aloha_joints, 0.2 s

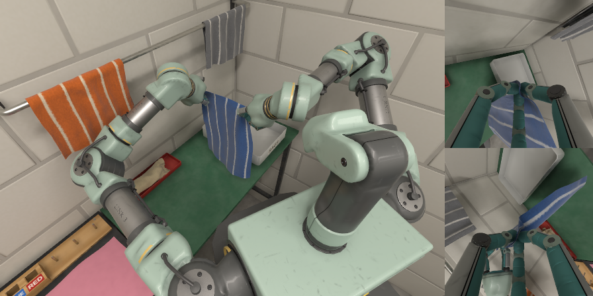R joints 119 30 -84 140 118 -122 23, 442 -95 1163, 75 3 -67, -41 80 -43, 0, tips 0 -10 144, 5 4 142, -5 2 142. L joints 91 24 -63 99 92 -90 -128, 617 -6 1163, 60 -47 -64, 40 -52 75, 0, tips 0 9 143, 5 -3 142, -5 -3 142. Torso joints 348. Base. Camera -64 210 1625, 64 -27 -72, -42 -91 -3
[1.586, 0.418, -1.103, 1.736, 1.614, -1.575, -2.228, 0.00, 0.000, 0.009, 0.143, 0.005, -0.003, 0.142, -0.005, -0.003, 0.142, 2.085, 0.518, -1.474, 2.435, 2.053, -2.126, 0.401, 0.00, 0.000, -0.010, 0.144, 0.005, 0.004, 0.142, -0.005, 0.002, 0.142, 0.348, 0.000, 0.000, 0.000]

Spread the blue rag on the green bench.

[1.586, 0.418, -1.103, 1.735, 1.614, -1.575, -2.229, 0.18, 0.000, -0.013, 0.128, -0.021, 0.012, 0.117, 0.021, 0.013, 0.118, 2.086, 0.518, -1.475, 2.435, 2.053, -2.126, 0.402, 0.20, 0.000, 0.014, 0.127, -0.023, -0.013, 0.116, 0.022, -0.013, 0.117, 0.348, 0.000, 0.000, 0.000]
